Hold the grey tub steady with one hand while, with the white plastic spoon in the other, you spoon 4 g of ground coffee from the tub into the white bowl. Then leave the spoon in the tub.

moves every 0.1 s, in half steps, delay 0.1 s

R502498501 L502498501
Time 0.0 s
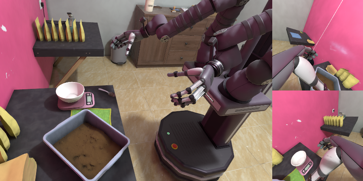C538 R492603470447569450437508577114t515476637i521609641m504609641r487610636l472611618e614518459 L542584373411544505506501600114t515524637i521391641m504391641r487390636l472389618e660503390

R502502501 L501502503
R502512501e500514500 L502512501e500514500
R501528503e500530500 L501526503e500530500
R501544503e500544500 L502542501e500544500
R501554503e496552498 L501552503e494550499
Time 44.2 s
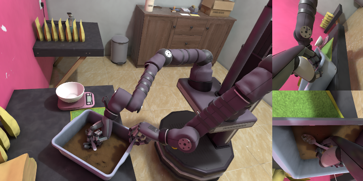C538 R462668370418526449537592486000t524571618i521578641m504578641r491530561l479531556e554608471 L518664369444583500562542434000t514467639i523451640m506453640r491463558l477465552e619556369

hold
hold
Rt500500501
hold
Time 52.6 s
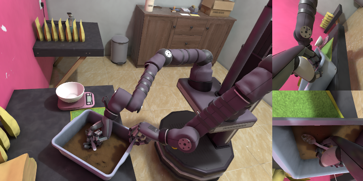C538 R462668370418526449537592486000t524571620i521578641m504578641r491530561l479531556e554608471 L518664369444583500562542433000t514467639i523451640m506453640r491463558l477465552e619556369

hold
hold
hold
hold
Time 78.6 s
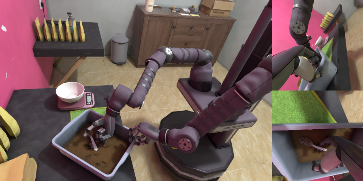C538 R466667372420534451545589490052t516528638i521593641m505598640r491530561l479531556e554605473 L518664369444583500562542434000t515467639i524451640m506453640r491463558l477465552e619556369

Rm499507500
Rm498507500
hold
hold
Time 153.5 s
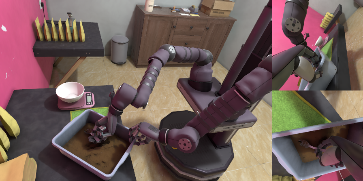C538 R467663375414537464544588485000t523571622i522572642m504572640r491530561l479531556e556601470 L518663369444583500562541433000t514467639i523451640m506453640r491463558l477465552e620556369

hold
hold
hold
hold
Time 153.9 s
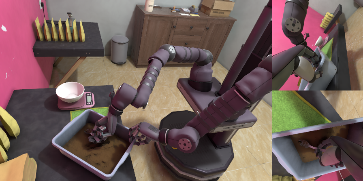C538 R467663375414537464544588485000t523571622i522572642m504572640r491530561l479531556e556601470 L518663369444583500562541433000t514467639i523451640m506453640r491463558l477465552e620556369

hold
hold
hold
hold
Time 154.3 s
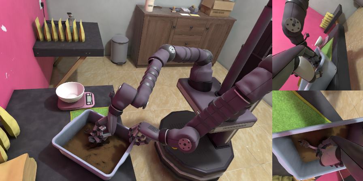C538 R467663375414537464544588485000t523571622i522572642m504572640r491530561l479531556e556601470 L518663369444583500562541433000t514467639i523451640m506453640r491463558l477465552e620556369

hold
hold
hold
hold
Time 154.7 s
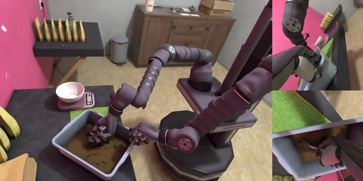C538 R467663375414537464544588485000t523571622i522572642m504572640r491530561l479531556e556601470 L518663369444583500562541433000t514467639i523451640m506453640r491463558l477465552e620556369

hold
hold
hold
hold
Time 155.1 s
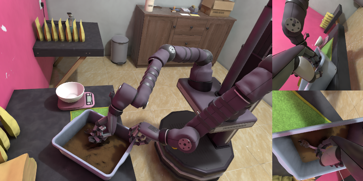C538 R467663375414537464544588485000t523571622i522572642m504572640r491530561l479531556e556601470 L518663369444583500562541433000t514467639i523451640m506453640r491463558l477465552e620556369

hold
hold
hold
hold
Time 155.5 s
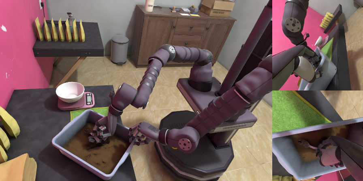C538 R467663375414537464544588485000t523571622i522572642m504572640r491530561l479531556e556601470 L518663369444583500562541433000t514467639i523451640m506453640r491463558l477465552e620556369

hold
hold
hold
hold
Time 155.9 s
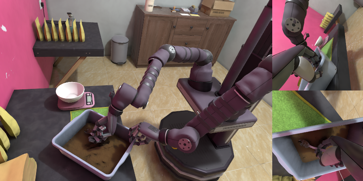C538 R467663375414537464544588485000t523571622i522572642m504572640r491530561l479531556e556601470 L518663369444583500562541433000t514467639i523451640m506453640r491463558l477465552e620556369

hold
hold
hold
hold
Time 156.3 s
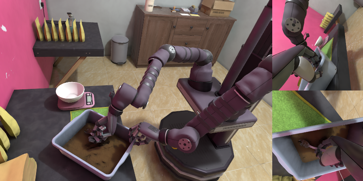C538 R467663375414537464544588485000t523571622i522572642m504572640r491530561l479531556e556601470 L518663369444583500562541433000t514467639i523451640m506453640r491463558l477465552e620556369

hold
hold
hold
hold
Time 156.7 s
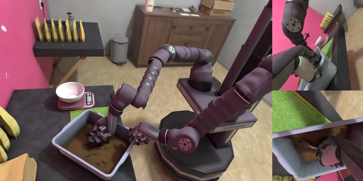C538 R467663375414537464544588485000t523571622i522572642m504572640r491530561l479531556e556601470 L518663369444583500562541433000t514467639i523451640m506453640r491463558l477465552e620556369

hold
hold
hold
Lt497485495
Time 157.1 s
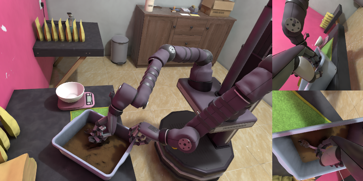C538 R467663375414537464544588485000t523571622i522572642m504572640r491530561l479531556e556601470 L518663369444583500562541433000t514467639i523451640m506453640r491463558l477465552e620556369

hold
hold
hold
hold
hold
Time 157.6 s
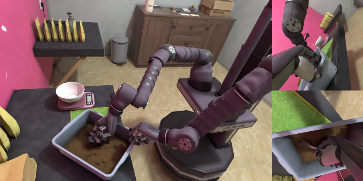C538 R467663375414537464544588485000t523571622i522572642m504572640r491530561l479531556e556601470 L518663369444583500562541433000t515467639i523451640m506453640r491463558l477465552e620556369

hold
hold
hold
hold
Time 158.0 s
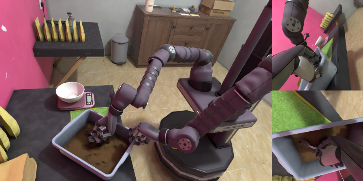C538 R467663375414537464544588485000t523571622i522572642m504572640r491530561l479531556e556601470 L518663369444583500562541433000t515467639i523451640m506453640r491463558l477465552e620556369

hold
hold
hold
hold
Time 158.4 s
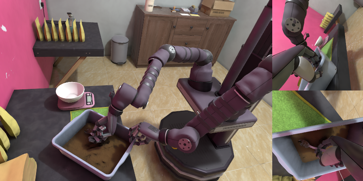C538 R467663375414537464544588485000t523571622i522572642m504572640r491530561l479531556e556601470 L518663369444583500562541433000t515467639i523451640m506453640r491463558l477465552e620556369

hold
hold
hold
hold
R504494502
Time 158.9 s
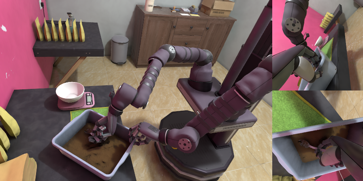C538 R467663375414537464544588485000t523571622i522572642m504572640r491530561l479531556e556601470 L518663369444583500562541433000t515467639i523451640m506453640r491463558l477465552e620556369

R504492502
R506488501
R506486501
R509482500
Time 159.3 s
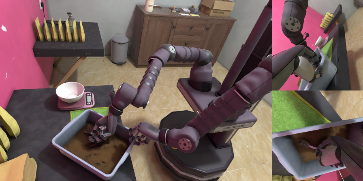C538 R468662375414537464544588485000t523570622i522572642m504572640r491530561l479531556e556600470 L518663369444583500562541433000t515467639i523451640m506453640r491463558l477465552e620556369

R509484500
R507486499
R504488500
hold
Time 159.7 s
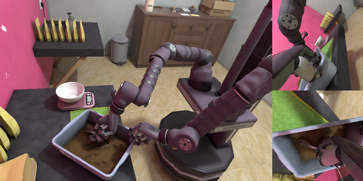C538 R469659374414537464544588485000t523570622i522572642m504572640r491530561l479531556e557598471 L518663369444583500562542433000t515467639i523451640m506453640r491463558l477465552e620556369

hold
hold
R513492502496496494500
R526486502493492487500
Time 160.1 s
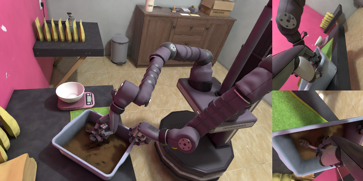C538 R470659374415537464545588485000t523570622i522572642m504572640r491530561l479531556e557598471 L518664369444583500562542433000t515467639i523451640m506453640r491463558l477465552e620556369

R543480500491484478500
R553478498490480472500
R547486500490482472500
R536498500491486478500
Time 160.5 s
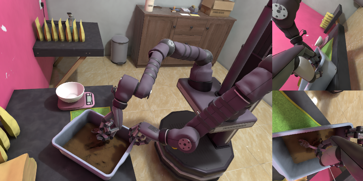C538 R477656373423546454557581485000t523570622i522572642m504572640r491530561l479531556e555595476 L518663369444583500562542433000t515467639i523451640m506453640r491463558l477465552e620556369

R516514504496490487500
R498522508497494492500
R486522513
R478518516500500500500
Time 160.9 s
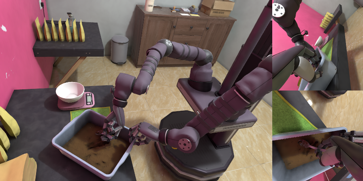C538 R479660374431551449565575486000t523570622i522572642m504572640r491530561l479531556e553598479 L518664369444583500562541433000t515467639i523451640m506453640r491463558l477465552e619556369

R475512519
R472506519501500503500
R469500520
R468498522504500502500
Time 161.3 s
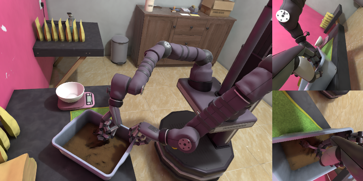C538 R474661377430550449564576486000t523570622i522572642m504572640r491530561l479531556e552601479 L518663369444583500562541433000t515467639i523451640m506453640r491463558l477465552e620556369

R469498520504500502500
R472498519504500505500
R477496513509500509500
R486494506514500516500
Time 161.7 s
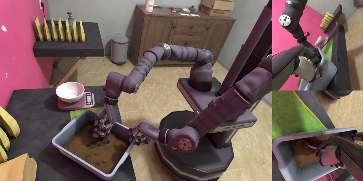C538 R468662380429550451562578489000t523570622i522572642m504572640r491530561l479531556e552603477 L518663369444583500562541433000t515467639i523451640m506453640r491463558l477465552e620556369

R497492496524500524500e516498470
R505490491530500529500
R514484487531498532500
R517478489531498532500
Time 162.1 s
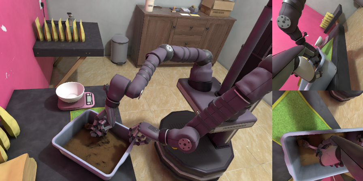C538 R468661379423546457551586501000t523570622i522572642m504572640r491530561l479531556e554602473 L518663369444583500562541433000t515467639i523451640m506453640r491463558l477465552e620556369

R519466494528494528500
R521454495524490524500
R523432498518486518500
R524418501511486513500
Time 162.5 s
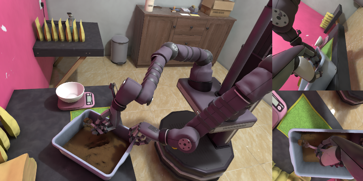C538 R471652378417539460534592519000t523570622i522572642m504572640r491530561l479531556e559595469 L518664369444583500562541433000t515467639i523451640m506453640r491463558l477465552e620556369

R521418504505486507500
R515434506503490504500
R509460505
R505482503500498500500
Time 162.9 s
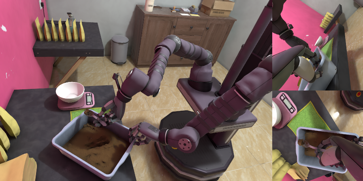C538 R474641378419537455529593524000t523570622i522572642m504572640r491530561l479531556e560588472 L518663369444583500562542433000t515467639i523451640m506453640r491463558l477465552e620556369

hold
hold
hold
hold
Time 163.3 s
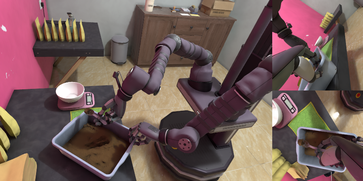C538 R474640378419537455529593524000t523570622i522572642m504572640r491530561l479531556e560587472 L518663369444583500562541433000t515467639i523451640m506453640r491463558l477465552e620556369

R491496518
R479494536498502499500
R462494561498504499500e481496542
R451492578498504499500e478496552
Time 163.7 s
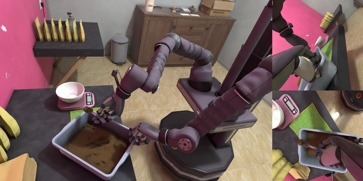C538 R471639383419537456530593523000t523570622i522572642m504572640r491530561l479531556e559586476 L518663369444583500562542433000t515467639i523451640m506453640r491463558l477465552e620556369

R444492588500506500500e481496555
R441490593499506502500e481494555
R444492592498506499500
R443492594497506501500
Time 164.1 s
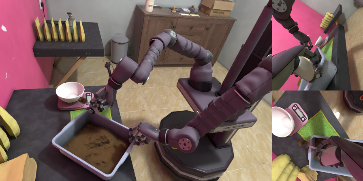C538 R460638399417537458531593521000t523570622i522572642m504572640r491530561l479531556e555584486 L518663369444583500562542433000t515467639i523451640m506453640r491463558l477465552e619556369

R444492592498506499500
R443492590498506499500
R445492584496506498500
R449492577493506496500
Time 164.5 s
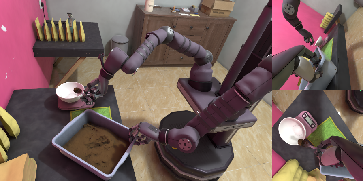C538 R451637413416537461532593519000t523570622i522572642m504572640r491530561l479531556e553584493 L518663369444583500562542433000t515467639i523451640m506453640r491463558l477465552e619556369

R458490564486508493500
R465488552480508487500
R472488537471510483500
R477488527465510480500
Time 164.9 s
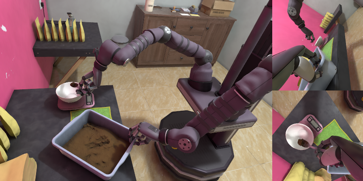C538 R443636424416538461538592509000t523570622i522572642m504572640r491530561l479531556e551586499 L518663369444583500562541433000t515467639i523451640m506453640r491463558l477465552e620556369

R482488522464510479500
R485488521461510480500
R485490524461510484500
R485492526460512486500
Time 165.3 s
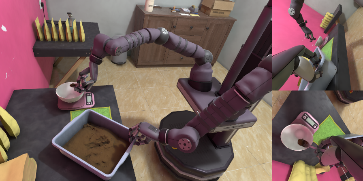C538 R439634428419539457550585482000t523570622i522572642m504572640r491530561l479531556e549590504 L518663369444583500562541433000t515467639i523451640m506453640r491463558l477465552e620556369

R485494528460512486500
R485494528458510485500e489530544
R486496531458510485500e489534548
R485496533458510485500
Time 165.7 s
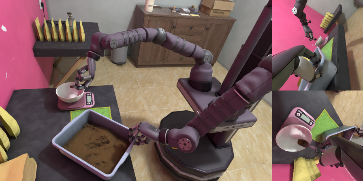C538 R436633432419536454555572458000t523570622i522572642m504572640r491530561l479531556e547594512 L518663369444583500562541433000t515467639i523451640m506453640r491463558l477465552e620556369

R487496534459508488500
R488500537459508488500
R489500539457508487500
R488502541457508487500
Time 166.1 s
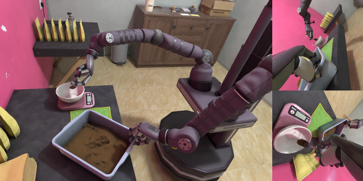C538 R433633438419530450558554439000t523570622i522572642m504572640r491530561l479531556e546600521 L518663369444583500562541433000t515467639i523451640m506453640r491463558l477465552e619556369

R488504541456508489500
R491506540456508489500
R494506533464506491500
R496502525472504493500
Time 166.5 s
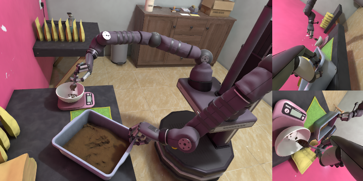C538 R431634444418524448558534426000t523570622i522572642m504572640r491530561l479531556e545606527 L518663369444583500562541433000t515467639i523451640m506453640r491463558l477465552e619556369

R497500514484502496500
hold
hold
hold
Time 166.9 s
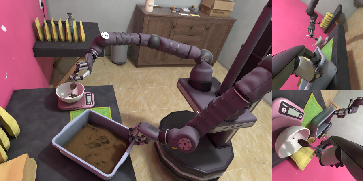C538 R430634447418521447557525422000t523570622i522572642m504572640r491530561l479531556e545610531 L518663369444583500562541433000t515467639i523451640m506453640r491463558l477465552e619556369

hold
hold
R503498499
hold
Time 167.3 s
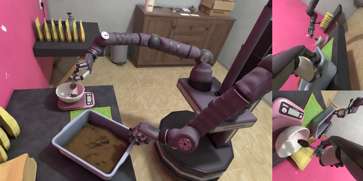C538 R430634447418521447557525422000t523570622i522572642m504572640r491530561l479531556e545611531 L518663369444583500562541433000t515467639i523451640m506453640r491463558l477465552e619556369

hold
R503498499
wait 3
R511494492505496503500
R520490479513494505500
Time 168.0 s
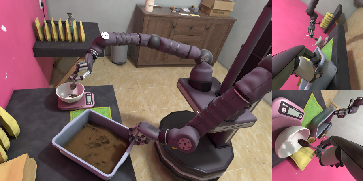C538 R430634446418521447557525422000t523570622i522572642m504572640r491530561l479531556e545610531 L518663369444583500562541433000t515467639i523451640m506453640r491463558l477465552e619556369

R533484463524490510500
R542482449531488514500
R546478441537486515500
R550480433537486515500
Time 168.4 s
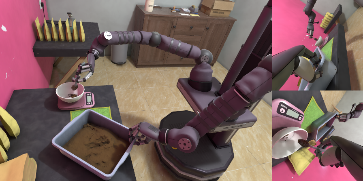C538 R435633441420523445560538429000t523570622i522572642m504572640r491530561l479531556e546605530 L518663369444583500562541433000t515467639i523451640m506453640r491463558l477465552e619556369

R551484432536486514500
R552494430532488512500
R550502425528488512500
R551508418526490511500
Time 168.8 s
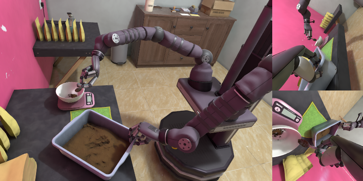C538 R445631427423529444561559447000t523570622i522572642m504572640r491530561l479531556e548593522 L518663369444583500562541433000t515467639i523451640m506453640r491463558l477465552e619556369

R553512415524490510500
R556514409524492510500
R556516408524492510500
R557516406524492510500
